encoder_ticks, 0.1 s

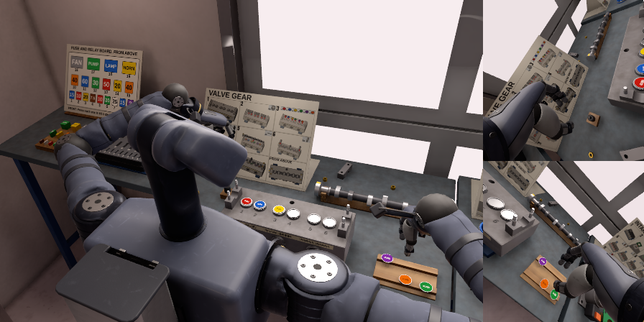R joints 83 98 -80 135 75 -59 31, 403 -351 144, 0 0 -100, 98 18 0, 33, tips 15 23 125, 24 71 126, 7 71 125, -10 40 66, -21 39 60. L joints 87 60 -73 104 89 -68 5, 554 228 202, 0 0 -100, -78 63 0, 40, tips 14 -19 124, 24 -75 125, 6 -74 125, -10 -40 66, -21 -39 60. Torso joints 621. Base. Camera -323 -330 874, 71 39 -58, 43 -90 -8
2995,3163,1141,3580,2905,1373,2400,33,15,23,125,24,71,126,7,71,125,-10,40,66,-21,39,60,3041,2725,1217,3227,3057,1275,2109,40,14,-19,124,24,-75,125,6,-74,125,-10,-40,66,-21,-39,60,621,0,0,2048

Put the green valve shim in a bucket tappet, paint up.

2974,3222,1077,3529,2917,1470,2292,33,15,23,124,24,71,125,7,71,125,-10,41,66,-21,40,60,3042,2724,1217,3227,3057,1274,2109,40,15,-20,124,24,-75,125,6,-74,125,-10,-40,66,-21,-39,60,620,0,0,2048
